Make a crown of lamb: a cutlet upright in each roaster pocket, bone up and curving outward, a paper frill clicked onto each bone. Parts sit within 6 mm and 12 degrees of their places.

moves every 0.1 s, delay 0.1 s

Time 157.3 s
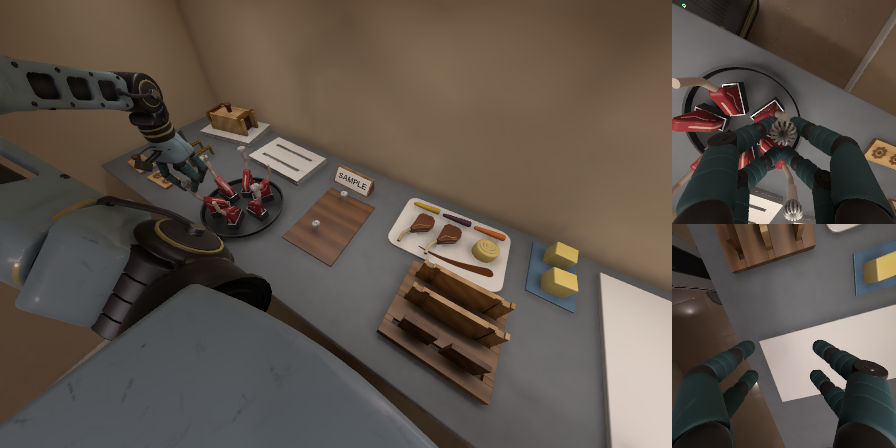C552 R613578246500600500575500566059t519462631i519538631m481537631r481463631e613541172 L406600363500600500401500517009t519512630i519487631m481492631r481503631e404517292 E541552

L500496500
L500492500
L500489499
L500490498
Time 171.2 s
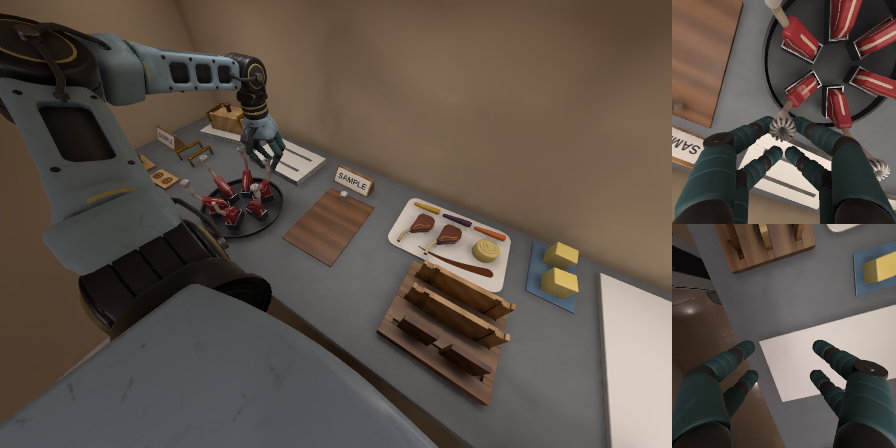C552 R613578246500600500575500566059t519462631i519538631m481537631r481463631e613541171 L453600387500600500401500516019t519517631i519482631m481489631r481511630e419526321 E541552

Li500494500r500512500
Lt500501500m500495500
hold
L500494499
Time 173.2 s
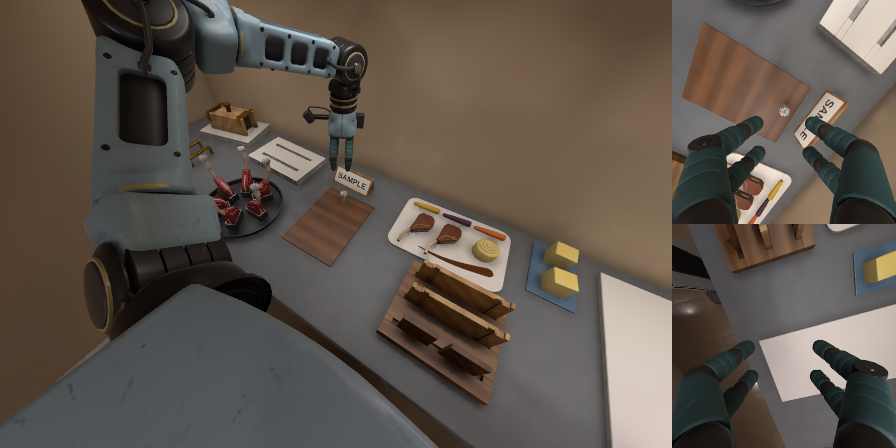C552 R612578246500600500575500566059t519462631i519538631m481537631r481463631e613541171 L507594377499600500512500599043t519530631i519471631m481471631r481529631e448519332 E541552

L507553498
L501534499501502498500
L499517499
hold
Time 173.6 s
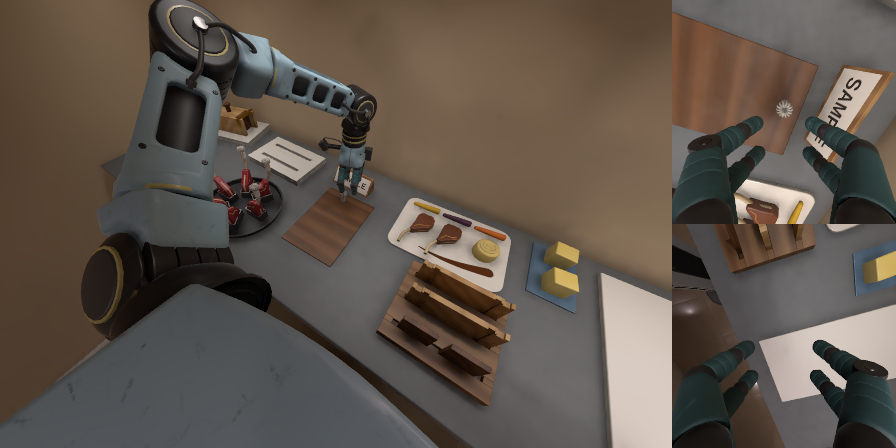C552 R612578245500600500575500566059t519462631i519538631m481537631r481463631e613541170 L512613376499600500526501596043t519529631i519471631m481471631r481529631e455525336 E541552

hold
L499500500500500500500
hold
hold
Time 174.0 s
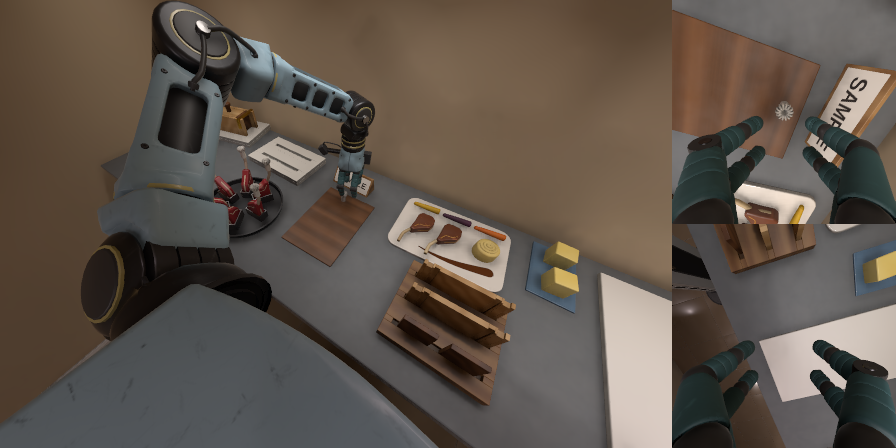C552 R612578245500600500575500566059t519462631i519538631m481537631r481463631e613541171 L512615376500600500526500596043t519529631i519471631m481471631r481529631e455526336 E541552

L500506499t500496500i500505500m500505500r500496500
L500513499
L500522499t500495500i500505500m500505500r500496500
L499527500t500496500i500505500m500505500r500496500
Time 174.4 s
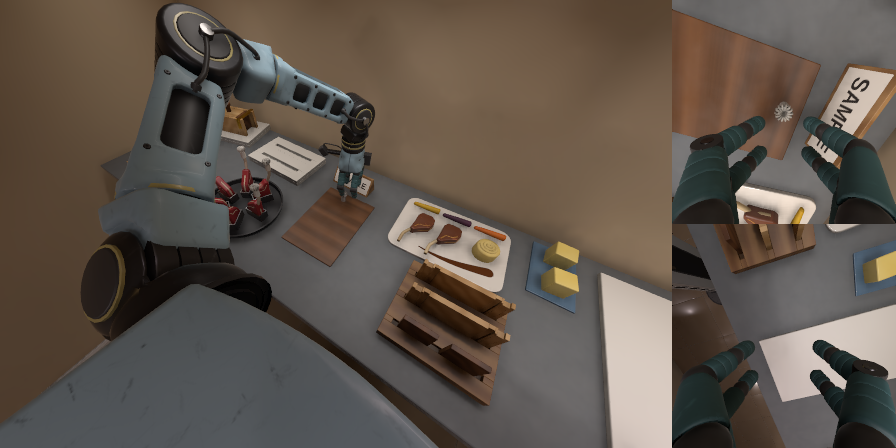C552 R612578245500600500575500566059t519462631i519538631m481537631r481463631e613541171 L512617376500600500527500596037t519527631i519474631m481474631r481527631e456527337 E541552

L499525500t500496500i500505500m500505500r500496500e506515506
L499520499t500496500i500505500m500505500r500496500
Lt500496500i500505500m500505500r500496500
L499505499t500496500i500505500m500505500r500496500
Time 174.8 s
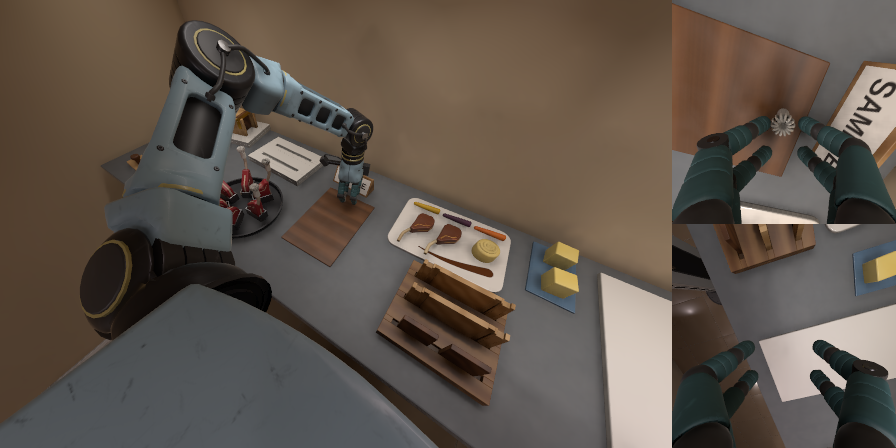C552 R612578245500600500575500566059t519462631i519538631m481537631r481463631e613541171 L512625376500600500527500596026t519522631i519479631m481480631r481523631e458531338 E541552

Lt500496500i500505500m500505500r500496500
Lt500496500i500505500m500505500r500496500
Lt500496500i500505500m500505500r500496500
Lt500496500i500505500m500505500r500496500
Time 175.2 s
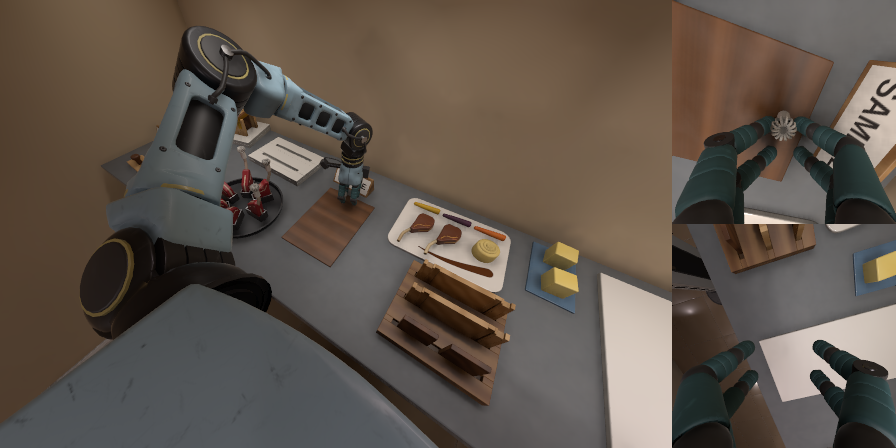C552 R612578245500600500575500566059t519462631i519538631m481537631r481463631e613541171 L512627376500600500526500596017t519517631i519484631m481485631r481519631e458532339 E541552

L499499499t500498500i500502500m500505500r500496500
Lt500501500i500499500m500505500r500496501
Lm500505500r500496500
Lm500505500r500496500
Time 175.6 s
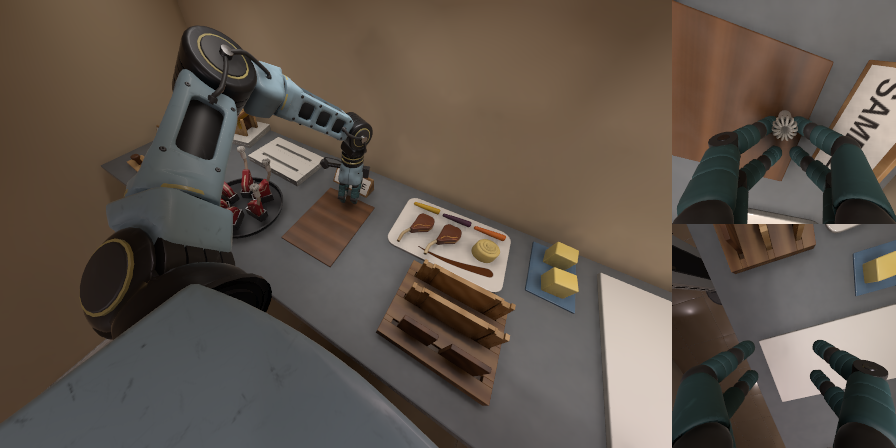C552 R612578245500600500575500566059t519462631i519538631m481537631r481463631e613541171 L512626376500600500527500596013t519515631i519486632m481491631r481514631e458532339 E541552

Lr500495500
Li500501500
Lr500495500e506496499
Lt500499500i500502500r500499500e511492498
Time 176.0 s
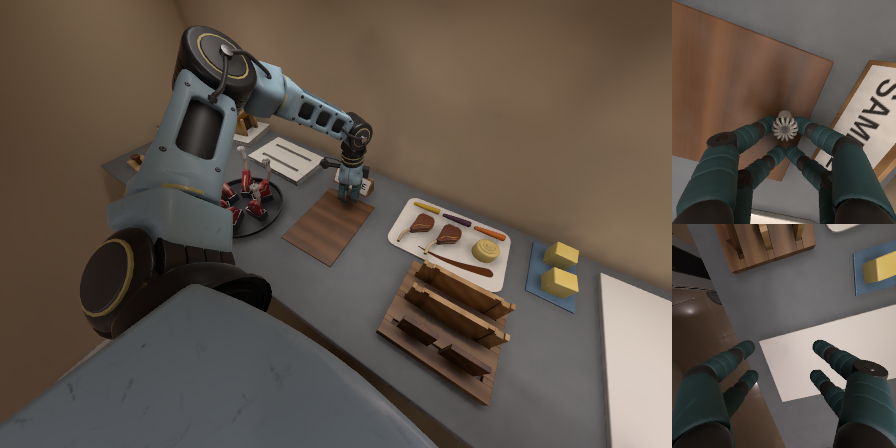C552 R612578245500600500575500566059t519462631i519538631m481537631r481463631e613541171 L512626376500600500527500596014t519516631i519486631m481495631r481509631e458532339 E541552

L499497499t500496498i500507497m500507497r500494497e512490497
L500489499t500493498i500511496m500512495r500490495e507489496
L499477499m500511495
L499457499
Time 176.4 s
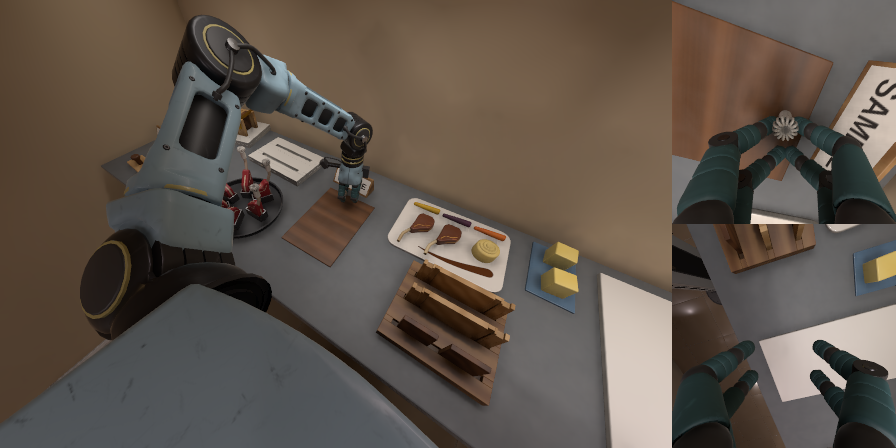C552 R612578245500600500575500566059t519462631i519538631m481537631r481463631e613541171 L512626376500600500527500596010t519515630i519488631m481496631r481508631e460529337 E541552

L494439497500501500500i500508497m500509496r500492496e476481491
L483424493500502500500r500491496e462478486
L468420486500504500500m500510495e448479481
L448426478499507500500e434485474
